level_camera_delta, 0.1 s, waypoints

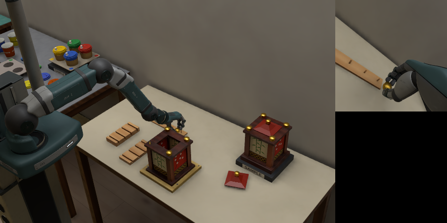R -40 1293 1631, 16 98 12, 79 -20 58, 18, tips 15 30 124, 24 63 126, 6 63 125. Base. Camera 1361, -4 59 81, 100 7 0

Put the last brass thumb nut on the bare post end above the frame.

R491470490500500500485t501506498i499497499m500497499 B500500500
